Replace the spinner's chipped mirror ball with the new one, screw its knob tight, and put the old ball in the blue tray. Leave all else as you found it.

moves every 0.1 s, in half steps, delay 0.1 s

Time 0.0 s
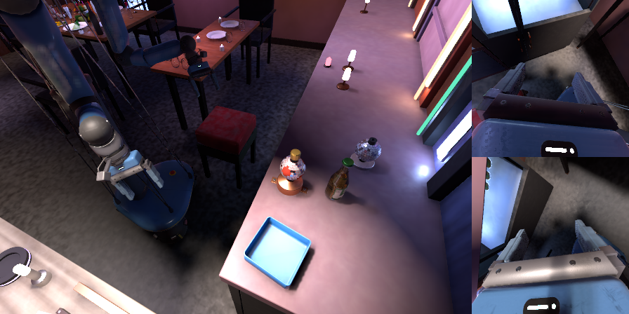C548 R422652353531593479406526477094e357619426 L461650487536571440416497447094e361620528

hold
R504496510502502498500 L500498502502502498500
R513492527504504498500 L498496506506506494500
R524486549506506496500 L497490514512510491500
R533478569510508492500 L495486520517514485500
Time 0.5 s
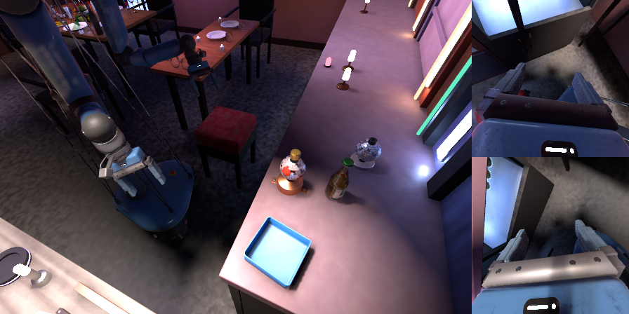C548 R424650357532593480406528479094e356619427 L461649488536572441414501449094e361620528

R539474584512510493500 L495486522521518483500
R540474592514510493500 L495486524523520483500
R542472594516510495500 L495484524523520481500
R544472594516508495500 L495484524523520483500
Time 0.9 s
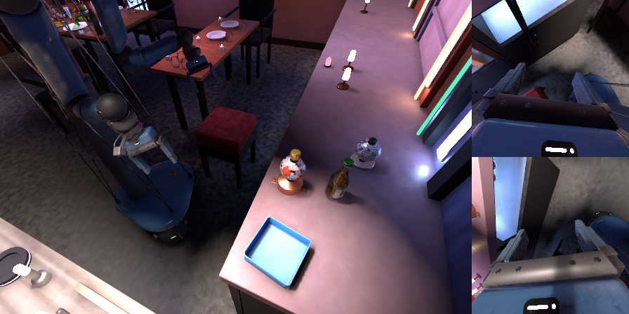C548 R434644378536593487407535491094e351619427 L459646494539577449409523466094e359619528

R546472592516508495500 L495482524523520483500
R544472594516508497500 L495482524525522485500
R542472594516510499500 L495484524525522485500
R544472594518510499500 L495484526525522485500
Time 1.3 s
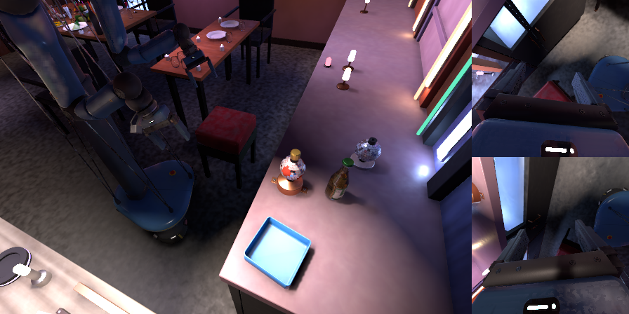C548 R443638399537593495407537502094e353619422 L458642499541581457409539487094e358619528

R544472594518510499500 L495484526525522487500
R542472594518512501500 L495482524524522489500
R542472594518514503500 L495482526524522489500
R544472594516514505500 L495484526524522489500
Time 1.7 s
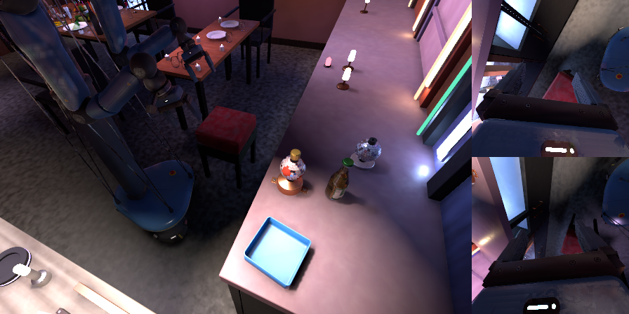C548 R451633417537593502408536513094e360620420 L457639504541584464412547508094e359619528

R544472594516516505500 L495482526524524489500
R542472592516518505500 L495482526524524491500
R542472592516520505500 L495482526524524493500
R542472594516522507500 L493482526524524493500
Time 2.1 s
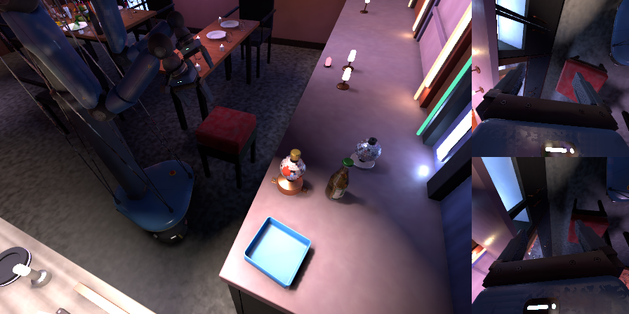C548 R461627438534594508409531530094e375619421 L456635510542586473420550532094e359619527

R542470592516524507500 L493482526524524493500
R542470592516524507500 L493482526524524493500
R542472592516526505500 L493482526526524495500
R540472590514528505500 L493482526526524495500
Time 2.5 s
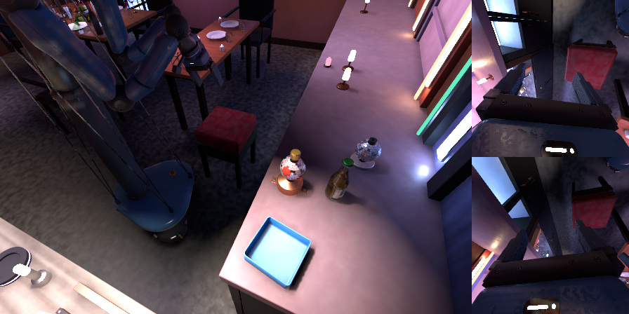C548 R470620458531594513416522549094e391615429 L454631516543589482431545556094e360619527

R540472590514528507500 L493482526524524497500
R540472590514528511500 L495480528524524497500
R538472588512530510500 L495480528524526499500
R538472588510532510500 L493482528526526499500
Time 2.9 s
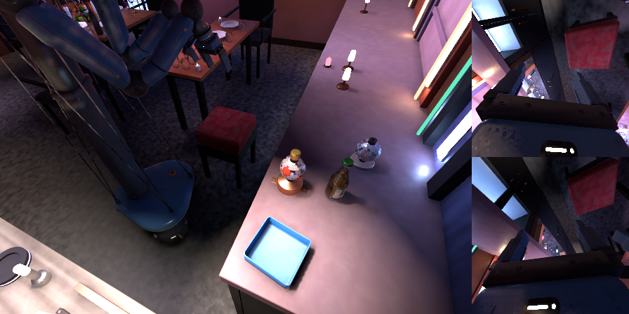C548 R480614481528595515430510571094e407605443 L453626522542590492447532578094e363620527

R537476580510530508500 L493482526524522499500
R531478569510526506500 L493484522520520501500
R522482551508520506500 L495488516514516503500
R515488535506512504500 L498492510510510500500
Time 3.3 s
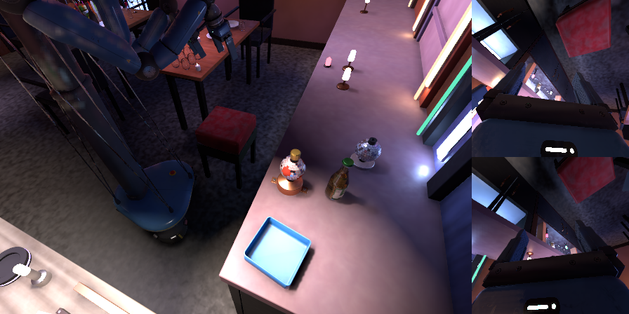C548 R487609496525596515445501584094e415595452 L452623527541591499460519590094e366620527

R509494518510534504500 L498494506518532499500
R504498504520574511500 L498498500532568501500
R500498500525596515500 L500500500530564501500
R500498500527602517500 L500500500514532501500
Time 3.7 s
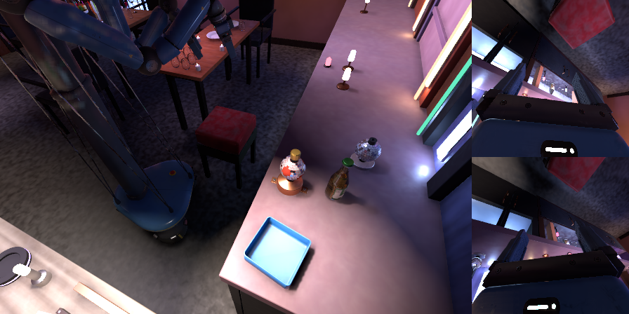C548 R489608499525596515491486599094e416594454 L451622528541591500495502600094e366620527

R500500500527602517500
R500500498527604517500
R498500498527604517500
R498498500525604517500
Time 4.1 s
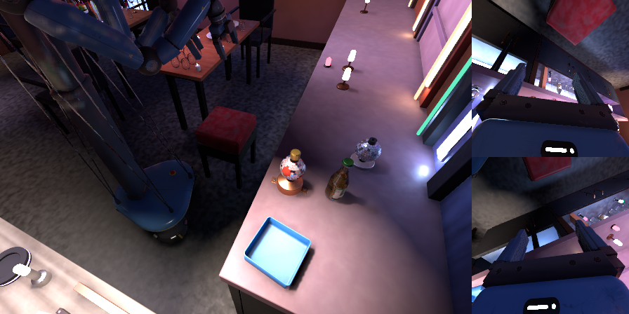C548 R489608499524596516565472570094e416594453 L451622528541591500499500600094e366620527

R500500500525604517500
R500500500527602515500
R500500500527602515500
R500498500527604517500
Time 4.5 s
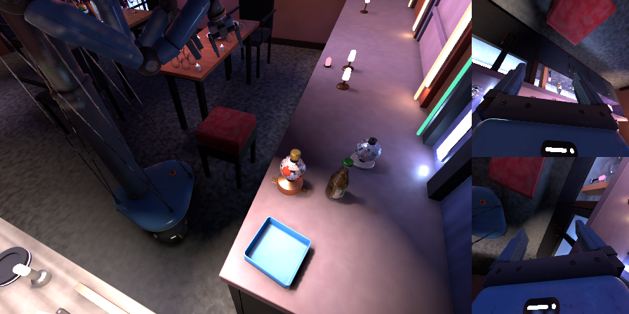C548 R489609499525596516596474507094e416594453 L451622528541591500499500600094e366620527

R500498500527604517500
R500500500527602517500
R498500500519576513500
R498500500508534504500
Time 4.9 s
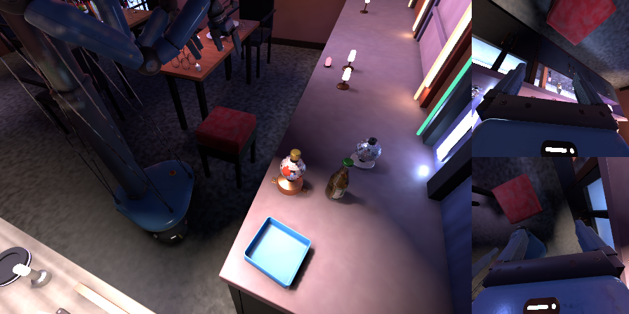C548 R489608499524596516571493430094e416594453 L451622528541591500499500600094e366620527

hold
hold
hold
B501500499
B504499495
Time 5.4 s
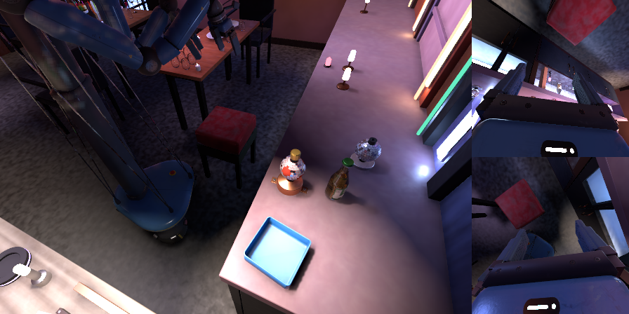C548 R488608499525596516569494428094e416594453 L451622528541591500499500600094e366620527

B508497490
B513495486
B517494481
B520493477
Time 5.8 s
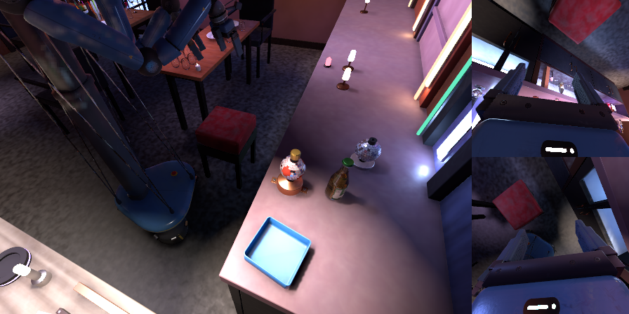C548 R492608494526596515567493426094e419594450 L455622524541591499502501600094e371620525

B523492473
B526491469
B528490466
B531489463
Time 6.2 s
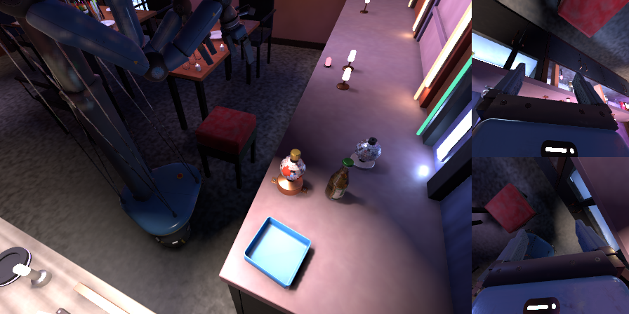C548 R503608477527596513561493421094e426594440 L470622510541591496510500600094e385620519

B533488461
R502500496 B534487459
B535486458
B536486457
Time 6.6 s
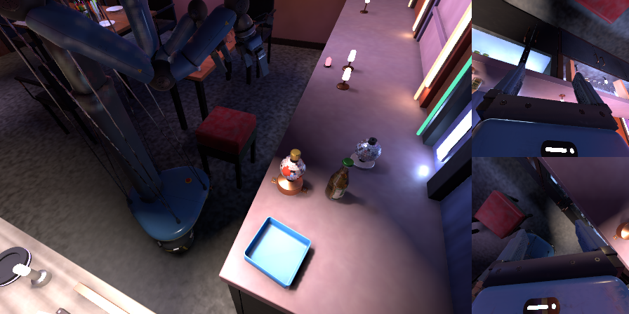C548 R518608448528596509549493413094e438594419 L489622486540591490523500597094e409620504

B537486456
B536487457
B535487458
B534487459
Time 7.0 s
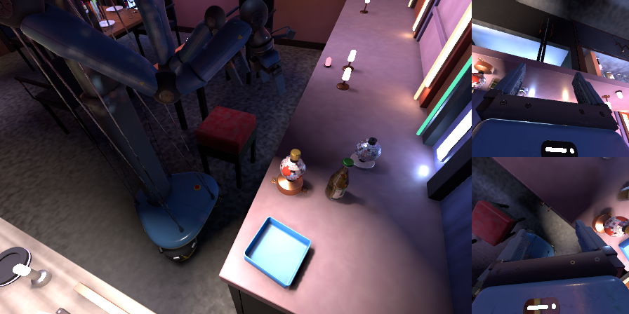C548 R529609417529596505537494407094e445594400 L505622458538591485536500593094e428620487

B533488460
B531489463
B529489466
B526490469
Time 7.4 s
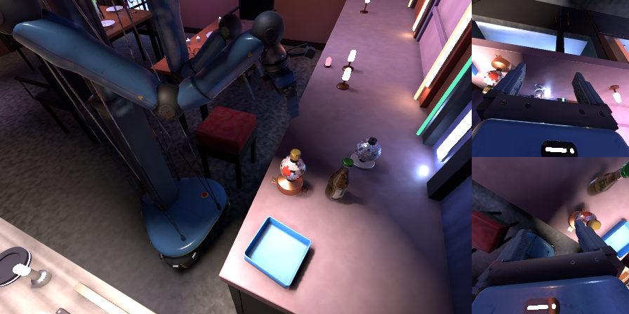C548 R535609389529596502526494404094e449594383 L516622433536591480547500588094e442620471

B523492473
B519494477
B516495481
B512496485
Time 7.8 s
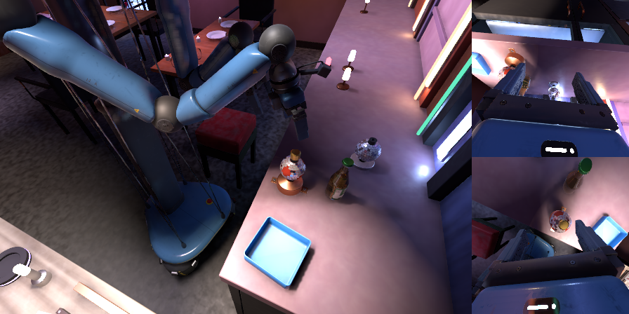C548 R536609371529596500519494402094e451594373 L521622416534591478554500584094e449620462

B509497490
B505498495
hold
L498498502
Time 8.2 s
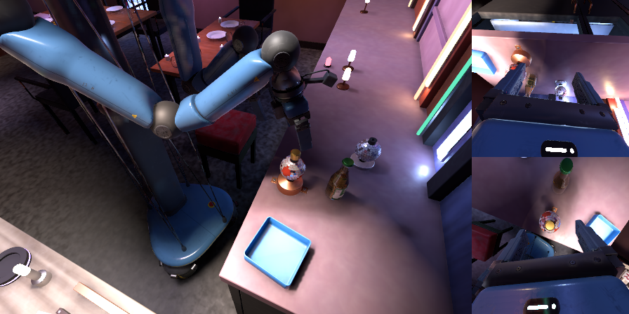C548 R537609363529596499516494401094e451594368 L523622409534591477556500583094e453620457

hold
hold
hold
hold
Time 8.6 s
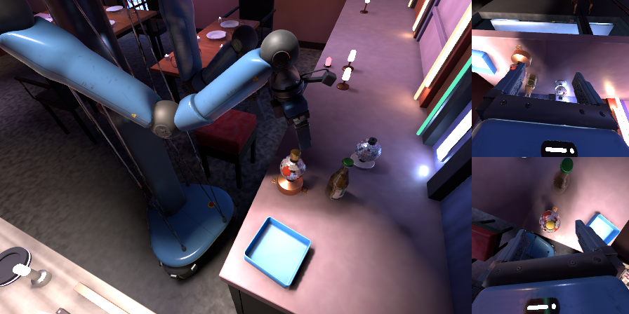C548 R537608364530596498516493401094e451594368 L523622410534591477556500583094e453620457

R500510498500500506464
R500522500502500512500
R500536502501500518500
R500548500501500522500
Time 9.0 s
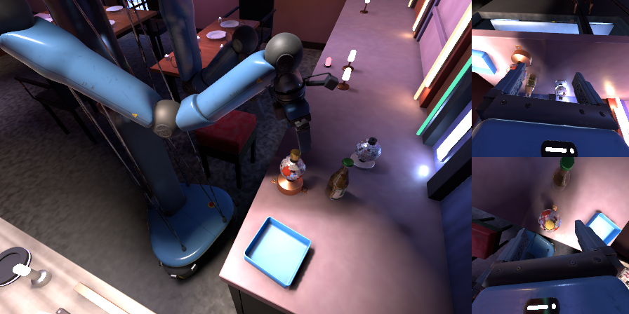C548 R537612364523597499516495401078e453592368 L523622409534591477556500583094e453620457

R500550500501500524500
R500548498501500524500
R500544500501500518500
R498538500502500512500
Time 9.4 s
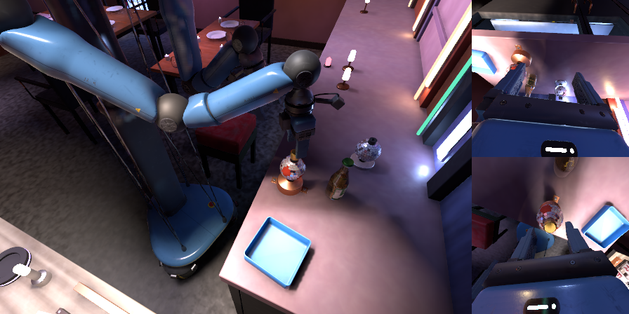C548 R537623364505600500517499401058e458587368 L523622409534591477556500583094e453620457

R498530500500500506500
R498524500500500504500
R500520500
R502512500500500500460
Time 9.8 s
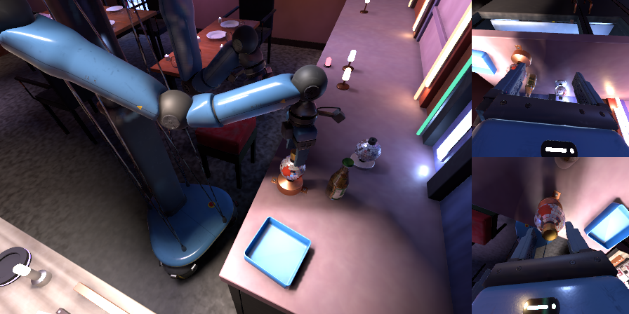C548 R537630364500600500517500401058e459586368 L523622409534591477556500583094e453620457

R500508500500500500460
R500504500500500500460
R500500500500500500460
R500498500500500500462
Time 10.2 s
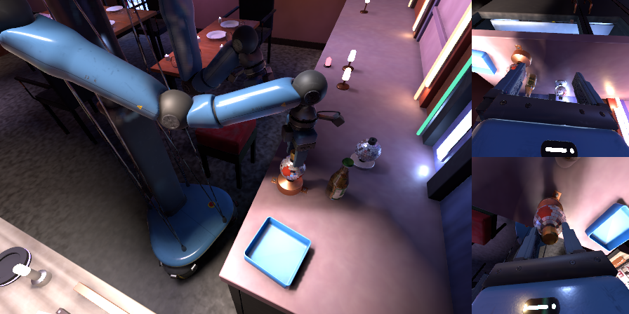C548 R537632364500600500517500401031e458586368 L523622409534591477556500583094e453620457

hold
hold
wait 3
R500498498500454500500
R500498498500408498500
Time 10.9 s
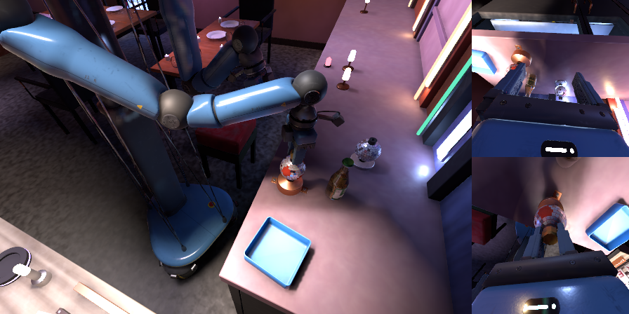C548 R537632364500600500517500401029e458586368 L523622409534591477556500583094e453620457

R500498498500392500500
R500498498500392500500
R500498498500392500500
R500498498500390500500
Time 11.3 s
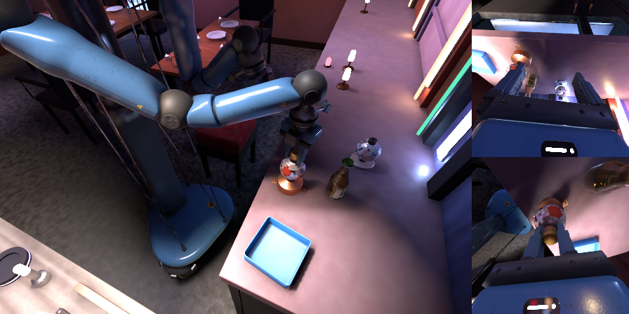C548 R537632364500600500580500440029e458586368 L523622409534591477556500583094e453620457

R500498498500390500500
R500498498500390500500
R500498498500390500500
R500498498500392500500
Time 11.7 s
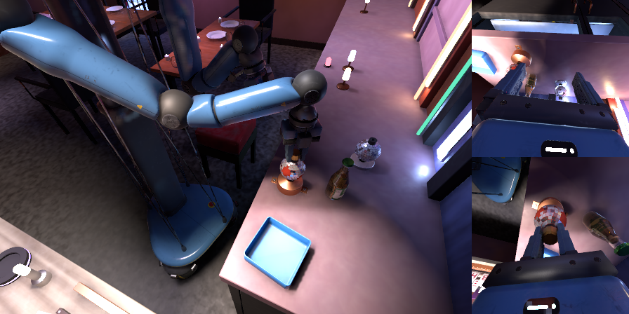C548 R537631364500600500598500519029e458586368 L523622409534591477556500583094e453620457

R500498498500392500500
R500498498500390500500
R500498498500390500500
R500498498500392500500
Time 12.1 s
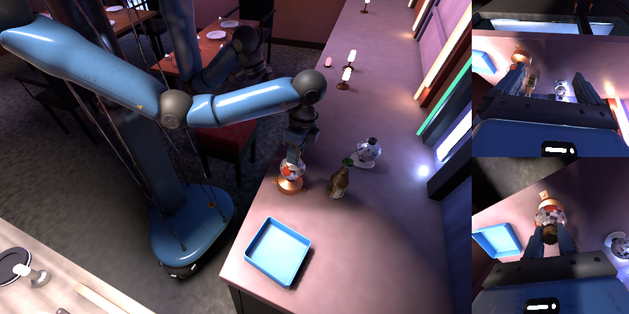C548 R537631364500600500542500591029e458586368 L523622409534591477556500583094e453620457

R500498498500392500500
R500498498500390500500
R500498498500390500500
R500498498500390500500
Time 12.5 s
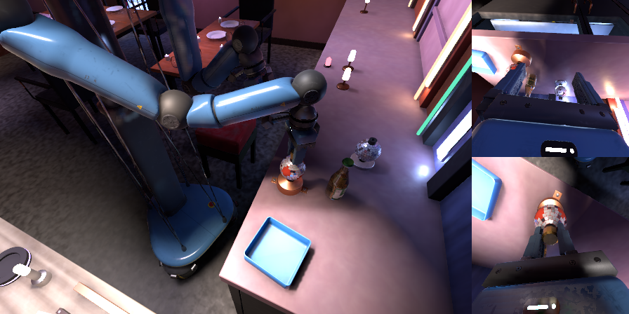C548 R537631364500600500471500596029e458586368 L523622409534591477556500583094e453620457

R500498498500390500500
R500498498500392500500
R500498498500392500500
R500498498500390500500
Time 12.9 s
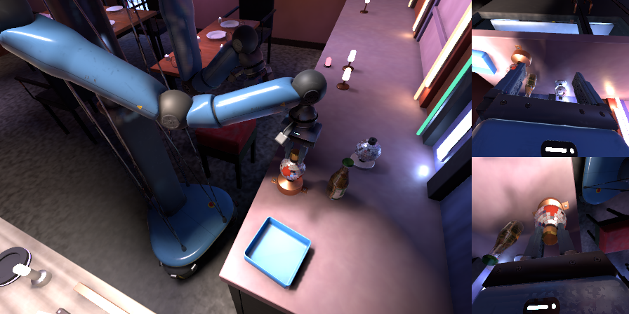C548 R537631364500600500410500543029e458586368 L523622409534591477556500583094e453620457

R500498498500390500500
R500498498500390500500
R500498498500390500500
R500498498500392500500
